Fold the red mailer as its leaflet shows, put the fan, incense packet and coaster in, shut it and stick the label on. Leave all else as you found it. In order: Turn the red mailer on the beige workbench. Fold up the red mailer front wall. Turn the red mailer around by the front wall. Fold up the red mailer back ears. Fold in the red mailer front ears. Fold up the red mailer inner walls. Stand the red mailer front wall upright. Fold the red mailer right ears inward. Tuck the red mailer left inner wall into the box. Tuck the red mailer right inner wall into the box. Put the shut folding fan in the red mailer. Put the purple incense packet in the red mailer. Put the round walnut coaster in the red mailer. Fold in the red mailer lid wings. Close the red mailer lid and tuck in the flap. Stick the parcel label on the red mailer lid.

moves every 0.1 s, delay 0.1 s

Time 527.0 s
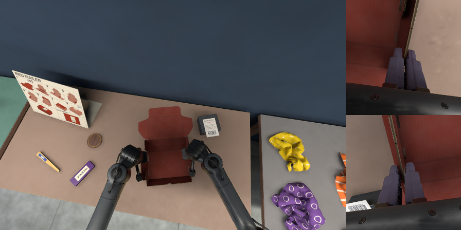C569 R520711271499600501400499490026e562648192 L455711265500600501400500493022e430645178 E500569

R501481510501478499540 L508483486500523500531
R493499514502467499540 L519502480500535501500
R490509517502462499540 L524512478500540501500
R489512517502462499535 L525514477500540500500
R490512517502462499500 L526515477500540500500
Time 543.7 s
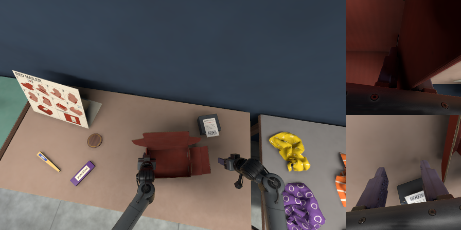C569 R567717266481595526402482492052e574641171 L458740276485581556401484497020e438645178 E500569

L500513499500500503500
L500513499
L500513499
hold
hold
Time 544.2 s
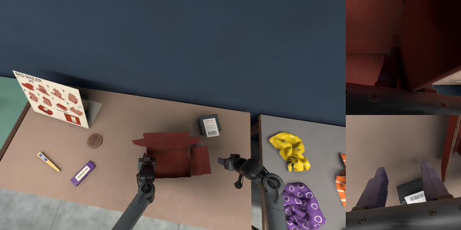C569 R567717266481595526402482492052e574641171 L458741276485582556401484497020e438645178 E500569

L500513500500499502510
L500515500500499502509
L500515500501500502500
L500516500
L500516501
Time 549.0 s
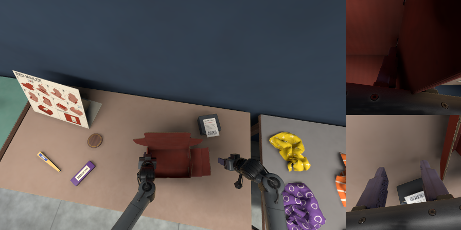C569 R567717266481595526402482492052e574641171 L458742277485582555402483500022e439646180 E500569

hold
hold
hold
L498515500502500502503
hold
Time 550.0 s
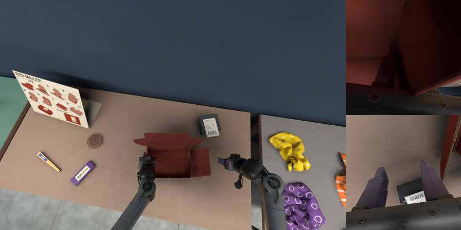C569 R567717266481595526402482492052e574641171 L458742276485583553402482500025e439646180 E500569

hold
hold
L499514502
hold
L499514502505500501505
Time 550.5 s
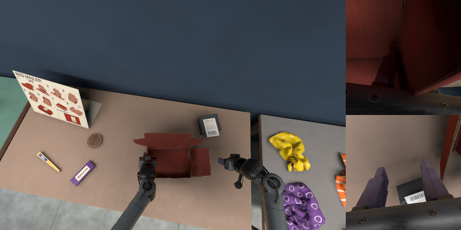C569 R567717266481595526402482492052e574641171 L458742276485583553402482500025e439646181 E500569

L498514502505500503500
L498514502505500505500
L498514502506500506500
L498514502506500506500
L499515502505499506500
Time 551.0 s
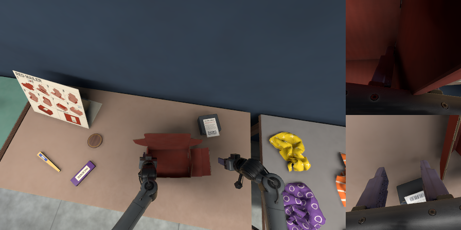C569 R567717266481595526402482492052e574641171 L458742276481583553403477501030e441646182 E500569

L499516502505499506500
L498516502506499506500
L498516502506499507500
L498516501506498506500
L502500500500500500500
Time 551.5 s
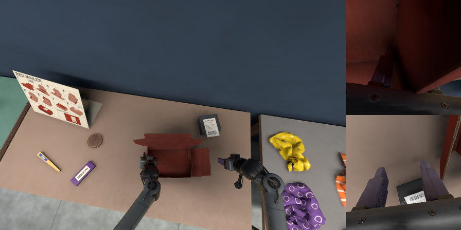C569 R567717266481595526402482492052e574641171 L458742276476582553405470503031e442646183 E500569

hold
hold
hold
hold
R494515496500501501500 L501502500503499499500
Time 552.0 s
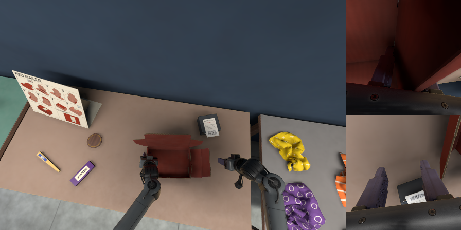C569 R567717266481595526402482492052e574641171 L458742276478583552404472504030e442646183 E500569

R487528493500503502500 L501503500504499496500
R479527492500503503500 L501504499503500495500
R474517494501501503500 L501506499503500496500
R470503497501500503500 L501506499504499496500
R468491499502499503500 L500507499504499496500
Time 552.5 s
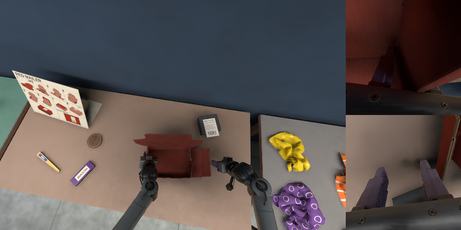C569 R556727263477594527403478495052e570641168 L459742277483582555402479502030e440646181 E500569

R467485500 L500508499503500497500
R468485500502500501500
R467486501
R466489501502500500500
R465494503503500500500
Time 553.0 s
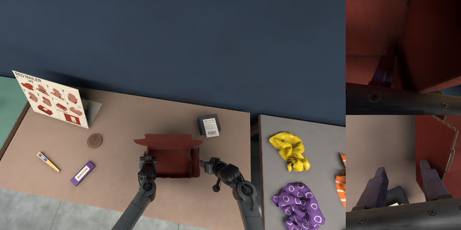C569 R540720263475592529403475494052e565640164 L460742277486582556402483501030e439646180 E500569

R465499504504500500500
R467508506505500501500
R471517507506500501500
R480524510507501498500
R488527513509503494500
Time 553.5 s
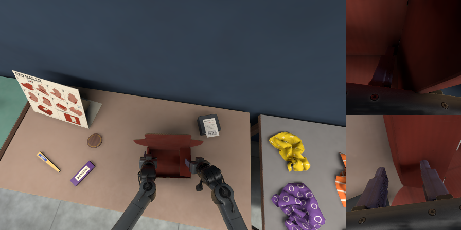C569 R521722266474589537403475492051e563641166 L460742277486582556402482501030e439646180 E500569

R495525515509505490500
R499521514508507486500
R501519514508508485500
R502517512508508487500
R502510508505505492500
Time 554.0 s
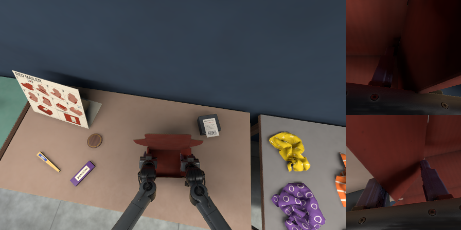C569 R517736274498584554400498500052e553645178 L460742277486582556402483501030e440646180 E500569

hold
R501500500500501499500
R501500500
hold
hold
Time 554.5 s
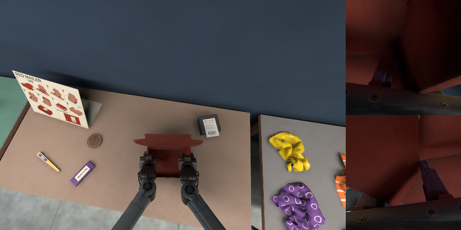C569 R518737275504583556400503503052e551645179 L460742277486582556402483501030e439646180 E500569

hold
hold
R502500500
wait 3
R503501500500500498490
R505501501500499496490
R507502501500499495466
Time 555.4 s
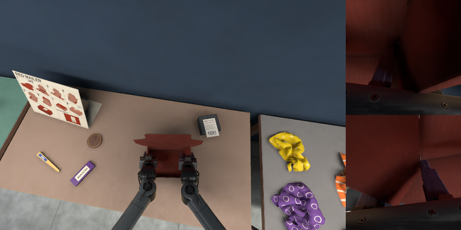C569 R518737276505583556400504503052e551645179 L460742277486582556402482501030e440646180 E500569

R508502500500500496500
R507502500500500496500
R508502501499500495500
R509502501499500495500
R511502501500500495500
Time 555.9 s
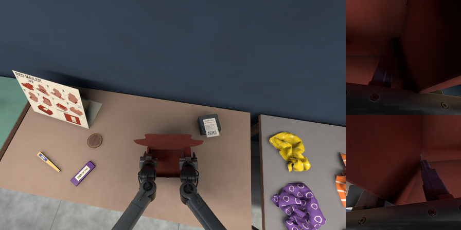C569 R520738276511583555401512502039e551646181 L460742277486582556402482501030e440646180 E500569

R510503501501500495500
R504505501500500496500
R503508501500500496500
R503511500
R502513500500501497496
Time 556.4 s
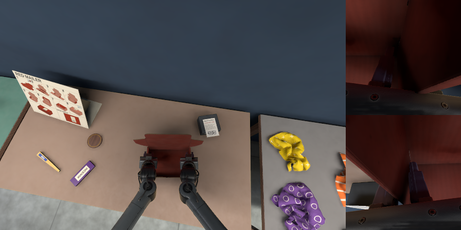C569 R523739276514582556401516501021e551646182 L460742277486582556402482501030e439646181 E500569

R502514499
R501514499
R501514499500500497500
R501514499
hold
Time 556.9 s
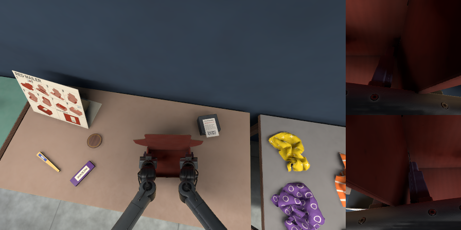C569 R523741276515582555401517501021e550646184 L460742277486582556402483501030e439646180 E500569

hold
hold
hold
hold
hold
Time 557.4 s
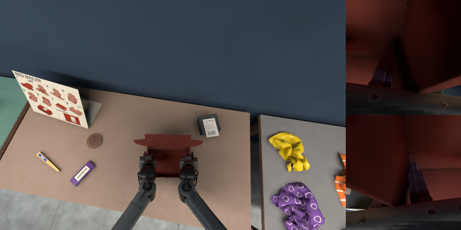C569 R523741276515582555401517501021e550646184 L460742277486582556402483501030e439646180 E500569

hold
R501516499501500496510
R502518499501500494508
R502518499501500493500
R499500500500500500500 L499500500500500500500
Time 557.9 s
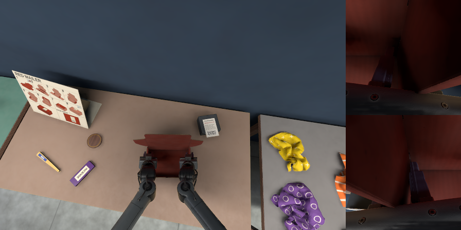C569 R523742276517582555402519501024e548647185 L460742277486582556402483501030e439646180 E500569

hold
R500500501503501500494
hold
hold
R498483494498500503517 L500477490497500494515
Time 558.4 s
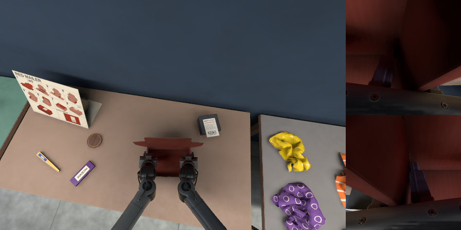C569 R523741276516583554402518501023e549646184 L460741278486582555402483501030e439646180 E500569

R497465487495501508500 L499453481492500489500
R498460482494501510500 L487451476491498488500
R502460484494501509500 L474461480492495490500
R511462487493499506500 L457478485493492493500
R521467487494498504500 L444493489494490496500
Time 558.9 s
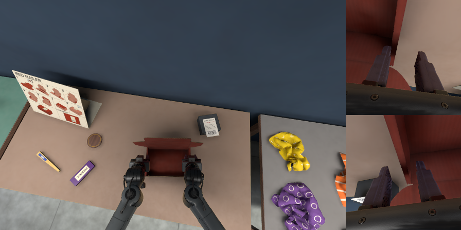C569 R523722269504589546400504501040e556642169 L452721268499590543400501497045e431639162 E500569

R529471487495497501500 L439499495495489497500
R534474488495496499500 L439499500495489497500
R535475492495492497500 L439499505495489498500
R535475497496486495500 L439499507495489498500
R534474505498476492500 L439497505496489498500
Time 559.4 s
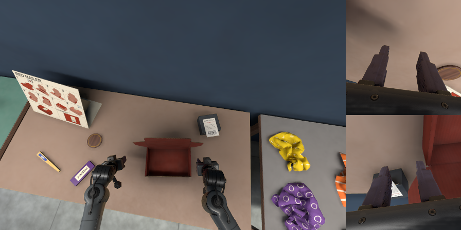C569 R538708263501593537400504493040e568638162 L421720267496594534403504477045e431639163 E500569

R531474512500468490500 L440496502495489498500
R528476514501466490500e472499492 L445496500495490498500
R525478515501467490500e436505498 L448495500496491498500
R517486508501475493500e441506506 L446494498496490498500
R508494504500488497500e474503506 L443493499495489498500
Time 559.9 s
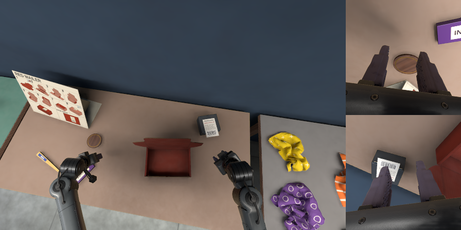C569 R555693269497593536422520441040e560637159 L389718268495597525409506458045e433646180 E500569

R504499501e497501502 L442492499495489498500
Re502500499 L439489499495489498500
Re502500499 L439487498495489498500
Re501500499 L440486499495489498500
Re501500499 L441485499495489498500
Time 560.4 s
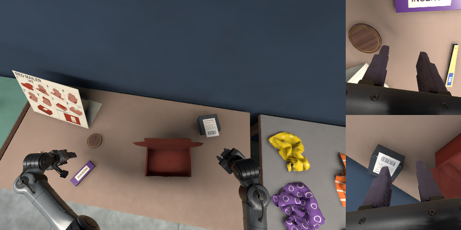C569 R558692270496593536429522433040e553638161 L353712267495599515422505438045e417647206 E500569

Re501500499 L441482499495489498500
Re501500499 L442480498495489498500
Re501501499 L443479498495490498500
Re500501499 L443478499496490498500
L443475499496489498500
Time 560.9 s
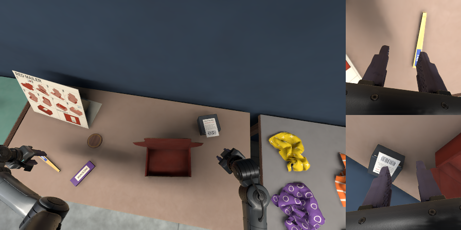C569 R557692270496593536429522433040e553638161 L324703267498600506435503424045e396637217 E500569

L457480499496492499500
L481491499498497500500
hold
L503503500500500500500
hold
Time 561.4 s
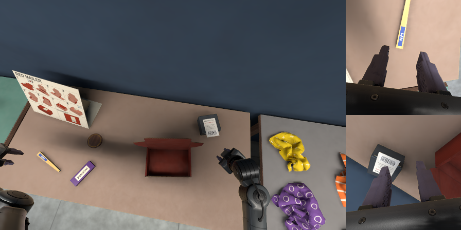C569 R558692270496593535429522433040e553638161 L306695266500600501444501417045e380625222 E500569

hold
hold
hold
L501501500
hold
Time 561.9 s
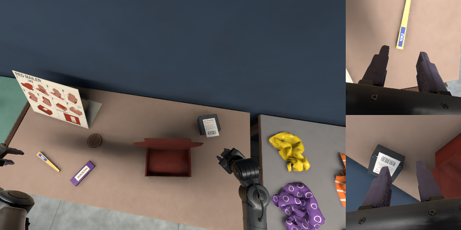C569 R557692270496593535429522433040e553638161 L306695266500600501444501417045e380625222 E500569

hold
hold
Re502500498
R500503500e502503498 L500503500e500503500
R500509500e502509499 L500509500e500509500
R500515500e500515499 L500516499e500516500
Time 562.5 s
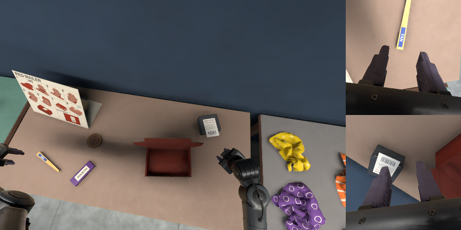C569 R557692270496593535429522433040e554638161 L306695266500600501444501417045e380625222 E500569

R500520500e501519499 L500521500e500519500
R500525500e504520499 L500525500e499519499
R500523500e503519499 L500522500e499519499
R499520500e501519499 L500519500e500519500
R499519500e500519499 L499518500e500519500
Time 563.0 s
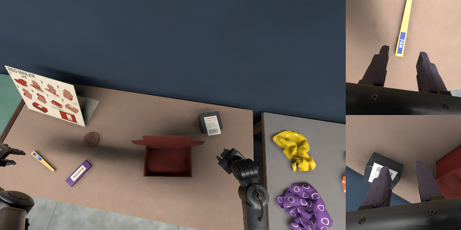C569 R557694270496593535429522433040e555638161 L306697266500600501444500417045e380625221 E500569

R500520500e500519499 L500520500e500519500
R501518500e500519499 L500519500e500519500
R500518500e500519499 L500519500e500519500
R500519500e500519499 L500519501e500519500
R500520500e500519499 L500519500e500519500
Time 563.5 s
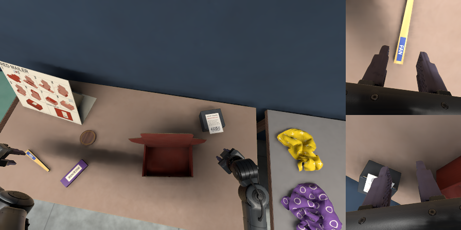C569 R557694270496593535429522433040e555638161 L307697266500600501444501417045e380625221 E500569

R500519500e500519499 L500518500e500519500
R500518500e500519499 L500518500e500519500
R500518500e499519499 L500518500e500520500
R500518500e499519499 L500519500e500520500
R500517500e498519499 L500518500e500520500
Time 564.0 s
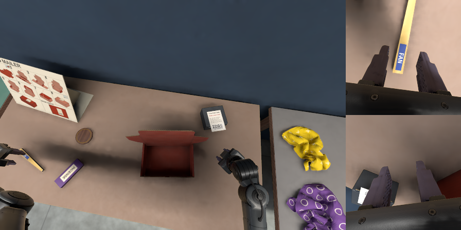C569 R557694270496593536429522433040e555637161 L306697266500600501444501417045e380624221 E500569

R500513500e495519500 L500513500e501520501
R500508500e496513500 L500507500e501514501
Re499504500
R500500501e501499499
Re501499499
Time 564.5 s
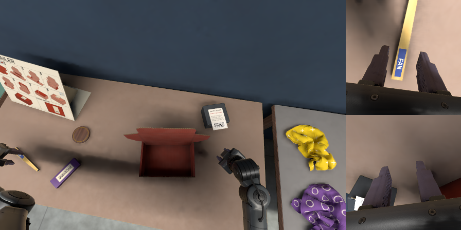C569 R557692270496593536429522433040e553638161 L306695266500600501445501417045e380625222 E500569

L500501500
hold
L499505500
L498515500500499500500
L498522500500498500500
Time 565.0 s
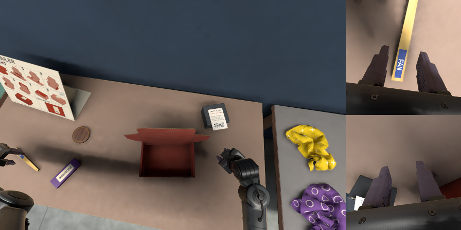C569 R557692270495593535429522433040e553638161 L306697266500600501445501417045e380625222 E500569

L499523500
L499520500
L499513500
L500506500
hold
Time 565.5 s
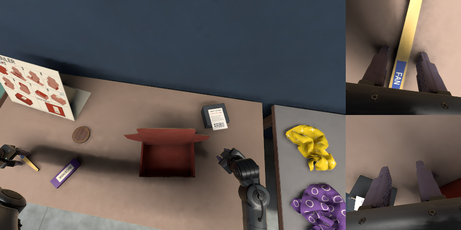C569 R557692270495593535429522433040e553638161 L306707266500600501446501416045e376621223 E500569

hold
L500501500
hold
hold
L500500500500500500472
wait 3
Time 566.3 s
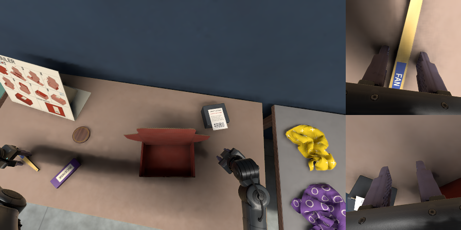C569 R557692270496593535429522433040e553638161 L306707266500600500446500416045e376621223 E500569

hold
hold
hold
hold
L500495500
L500486500
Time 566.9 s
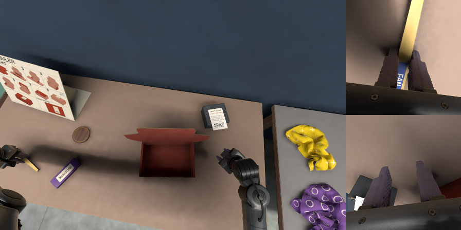C569 R557692270495593535429522433040e553638161 L306707266500600501446500416020e377621223 E500569

L500480500
L500478500
L500483500
L500492500
hold
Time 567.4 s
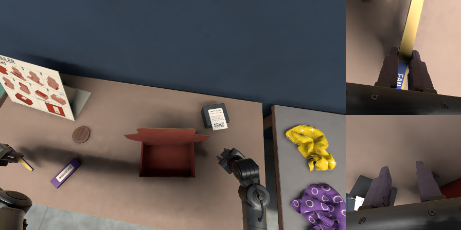C569 R557692270496593535429522433040e553638161 L306698266500600501446500416020e379624222 E500569

hold
hold
hold
hold
L499499500
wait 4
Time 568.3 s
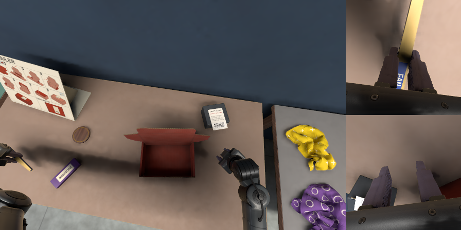C569 R557692270495593535429522433040e553638161 L305697266500600501446500416020e379624222 E500569

R500497500 L500497500
R500491500e502491498 L500491500e500492500
R500484500e504482498 L500485500e499483500
R500480500e502478499 L500479500e499479500
R500476500e497479500 L500475500e501480500
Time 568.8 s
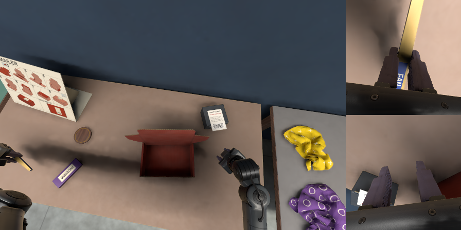C569 R557692270496593536429522433040e553639161 L305697266500600501446500416020e379625222 E500569

R500474500e496479500 L500474500e501480500
R500476501e497479500 L500476500e500480500
R500479500e499479499 L500479500e500479500
R500480500500500500500e501479499 L500480500e499479500
R500480500e501479499 L500480500e499480500
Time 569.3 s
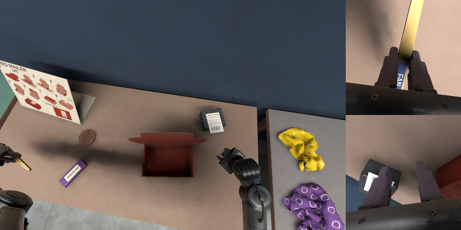C569 R557690270496593536429522433040e552638161 L306695266500600501446500416020e379624222 E500569

R500481500e500480499 L499480500e500480500
R500481500e501480499 L500481500e500480500
R500480500e500480499 L500480500e500480499
R500480500e500480499 L500480500e500480500
R500481500e500480499 L500480500e500480500
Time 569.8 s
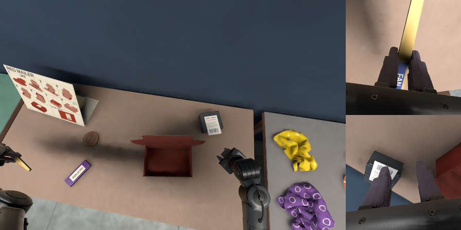C569 R557690270496593536429522433040e552639161 L305695266500600501446500416020e379625222 E500569

R500480500e501480499 L500480500e500480500
R500482500e502480499 L500483500e499480499
R500488500e506481499 L500488500e498480499
R500495500e505489499 L500494500e499488499
Re501497499
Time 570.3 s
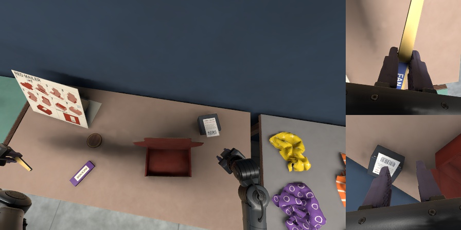C569 R557692270496593536429522433040e553639161 L305697266500600501446500416020e378624222 E500569

hold
hold
R500499500
hold
L516509499500498500500
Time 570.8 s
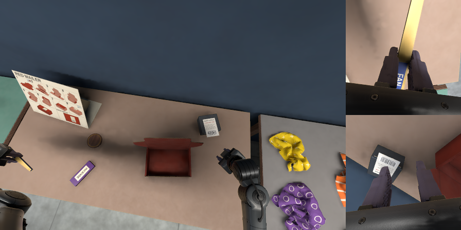C569 R557692270496593536429522433040e553638161 L306697266500600501446500416020e378623222 E500569

L538521497500496500500
L554528496500495500500
L556526496500494500500
L555521496500493500500
L556519496500494499500
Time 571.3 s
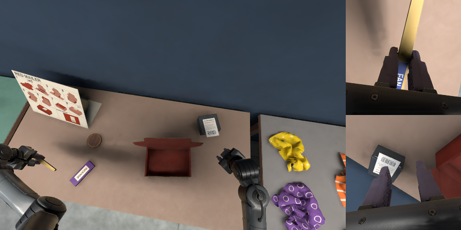C569 R557692270496593536429522433040e553638161 L332709264499600501455500411020e403641214 E500569

L558516496500494499500
L558513497500494500500
L558510496500494500500
L559508496500493499500
L558506502500493499500
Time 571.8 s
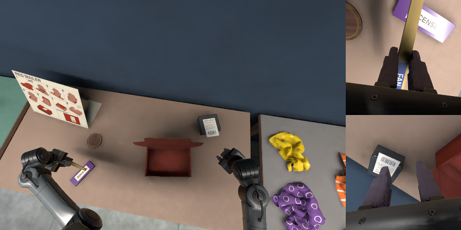C569 R557692270496593536429522433040e553638161 L361716262499600501465501406020e424648206 E500569

L557505511500494500500
L555504519500494500500
L553503524500494500500
L554501523500494500500
L556501518500494499500
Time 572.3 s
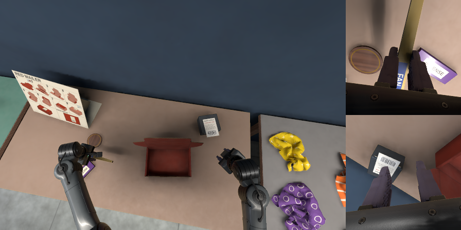C569 R557692270496593536429522433040e553638161 L393718271499600500477500403020e437648195 E500569

L557501505501494499500
L557501492501494500500
L556501482500494500500
L555501479500494499500
L555501484500494499500
